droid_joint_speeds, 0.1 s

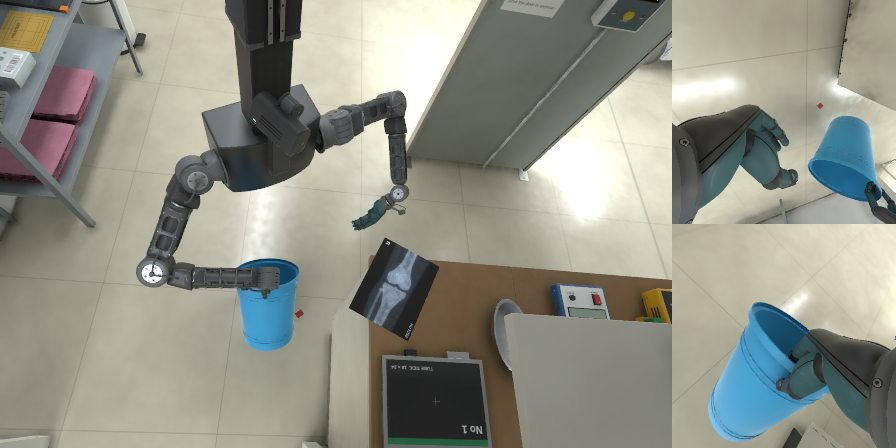R joints 37 45 -67 117 60 -91 -96, 371 -167 388, 44 -16 -88, -83 30 -47, 0, tips 15 42 123, 20 53 125, 3 55 125, -12 58 120. L joints -54 66 13 111 115 -57 71, 259 303 399, -2 -100 -9, -5 -8 100, 39, tips 15 -19 124, 21 -73 126, 4 -73 125, -12 -74 122. Torso joints 106. Base. Camera 733 -304 1910, -31 31 -90, 46 88 15

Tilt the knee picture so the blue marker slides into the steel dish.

[0.01, 0.00, 0.01, -0.02, 0.01, 0.00, -0.02, 1.00, 0.000, 0.000, 0.000, 0.000, 0.000, 0.000, 0.000, 0.000, 0.000, 0.000, 0.000, 0.000, 0.05, 0.01, -0.04, 0.00, 0.00, 0.01, 0.01, 0.59, 0.000, 0.000, 0.000, 0.000, 0.000, 0.000, 0.000, 0.000, 0.000, 0.000, 0.000, 0.000, 0.000, -0.185, 0.092, -0.54]
